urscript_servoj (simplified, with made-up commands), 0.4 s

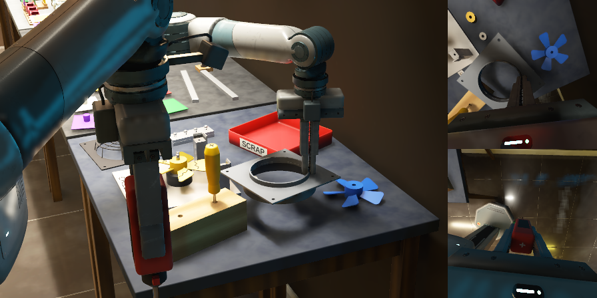R joints 151 63 -111 126 -49 102 -128, 367 -333 357, 1 0 -100, 17 -99 0, 42. L joints 89 46 -84 91 90 -95 132, 657 311 104, 0 0 -100, 100 -5 0, 3. Torso joints 600. Base. Camera 422 -1021 777, 4 91 -42, 100 -6 -3
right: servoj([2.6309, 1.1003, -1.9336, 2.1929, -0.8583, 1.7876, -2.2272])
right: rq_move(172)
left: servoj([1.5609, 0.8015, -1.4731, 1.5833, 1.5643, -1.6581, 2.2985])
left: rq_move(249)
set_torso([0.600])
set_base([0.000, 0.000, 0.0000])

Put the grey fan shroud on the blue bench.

right: servoj([2.6327, 1.0983, -1.9324, 2.1894, -0.8556, 1.7903, -2.2277])
right: rq_move(193)
left: servoj([1.4896, 0.8019, -1.5101, 1.5858, 1.5100, -1.5723, 2.3024])
left: rq_move(255)
set_base([0.000, 0.000, -0.0003])
